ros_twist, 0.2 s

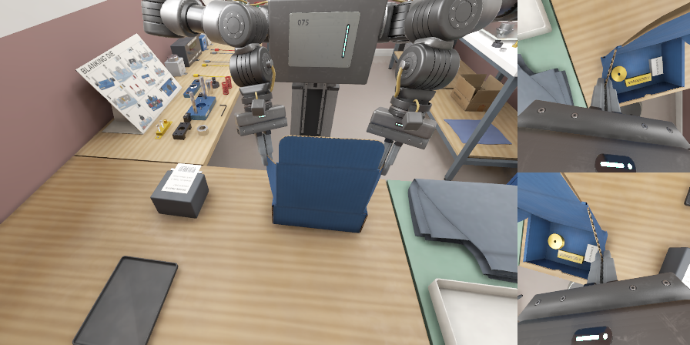R 604 -108 179, 37 19 -91, 47 -88 0, 2. L 608 152 186, 25 -12 -96, -43 -90 0, 2. Base. Camera 1053 -21 578, -70 -17 -69, -19 98 -5

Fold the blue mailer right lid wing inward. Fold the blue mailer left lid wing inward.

right_twist: {linear: {x: -0.029, y: 0.063, z: -0.006}, angular: {x: 0.02, y: -0.06, z: -1.05}}
right_gripper: {position: 0.000}
left_twist: {linear: {x: -0.026, y: -0.057, z: -0.004}, angular: {x: -0.01, y: -0.05, z: 1.06}}
left_gripper: {position: 0.000}
cmd_vel: {linear: {x: 0.000, y: 0.000}, angular: {z: 0.00}}
